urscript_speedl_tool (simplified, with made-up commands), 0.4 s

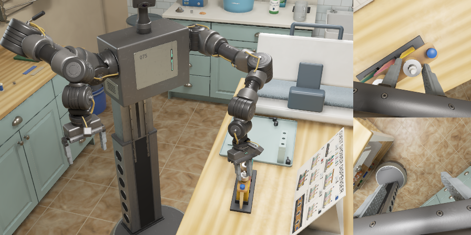R -314 822 1102, 0 100 0, -80 0 -60, 110. L 238 1086 1287, 11 98 -18, -86 0 -51, 41. Base. Camera 1230, -1 53 85, 100 3 0

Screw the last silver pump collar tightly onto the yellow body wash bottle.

right: speedl(in_tool([0.000, 0.000, 0.000, 0.00, 0.00, 0.00]), a=5)
right: rq_move(0)
left: speedl(in_tool([0.000, 0.003, 0.001, 0.08, -0.39, -1.08]), a=5)
left: rq_move(159)
set_base([0.000, 0.000, 0.000])
